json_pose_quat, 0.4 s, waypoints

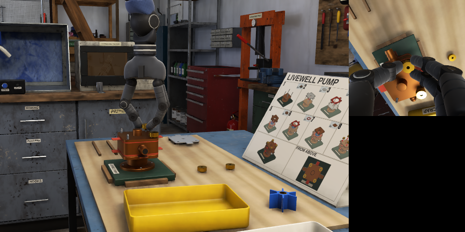R 595 60 139, 0 0 -100, 80 -60 0, 13, tips 0 -19 177, 15 16 177, -15 17 178. Base. Camera 152 -927 331, 47 87 -16, 88 -47 1
{"arm": {"position": [0.595, 0.060, 0.139], "rotation": [0.001, 0.895, 0.445, 0.000], "gripper": 0.013, "thumb": [0.000, -0.019, 0.177], "index": [0.015, 0.016, 0.177], "middle": [-0.015, 0.017, 0.178]}, "base": [0.000, 0.000, 0.000]}

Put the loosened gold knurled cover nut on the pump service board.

{"arm": {"position": [0.594, 0.059, 0.146], "rotation": [0.000, 0.704, 0.710, 0.001], "gripper": 0.000, "thumb": [0.000, -0.016, 0.175], "index": [0.015, 0.014, 0.176], "middle": [-0.015, 0.014, 0.177]}}
